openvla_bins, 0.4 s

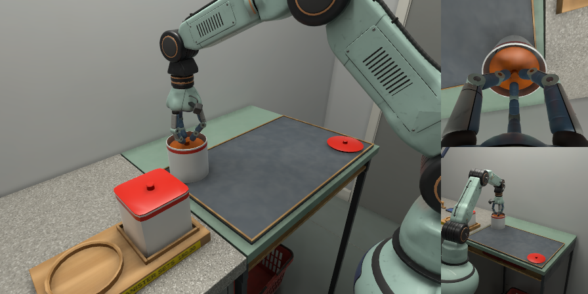R -98 -29 800, 0 88 48, -100 0 1, 18, tips 0 -17 145, 15 9 146, -16 8 146. Base. Camera 1393, -3 -88 -48

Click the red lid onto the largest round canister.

170 103 127 128 128 128 38 128 126 128 128 128 128 127 129 128 128 128 128
